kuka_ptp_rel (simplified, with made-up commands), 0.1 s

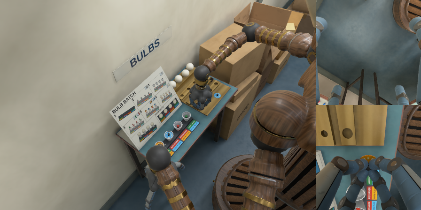R joints 30 73 -101 116 69 -88 -48, 524 -7 91, 0 0 -100, -72 69 0, 6, tips 0 -14 179, 14 1 179, 0 11 178, -11 0 179. L joints -66 -66 102 139 82 -116 111, 318 538 261, 0 0 -100, 0 -100 0, 195, tips 0 110 179, 110 0 179, 0 -110 179, -110 0 179. Torso joints 355. Base. Camera 52 723 1219, 48 -40 -78, -74 -66 -11

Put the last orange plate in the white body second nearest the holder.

R: PTP_REL {A1 -3.21, A2 0.15, A3 1.27, A4 -2.27, A5 0.66, A6 -0.29, A7 0.68}
R: GRIP(0.0)
L: PTP_REL {A1 0.05, A2 0.06, A3 -0.12, A4 0.04, A5 -0.13, A6 0.03, A7 -0.03}
SET_torso({t1 0.9})
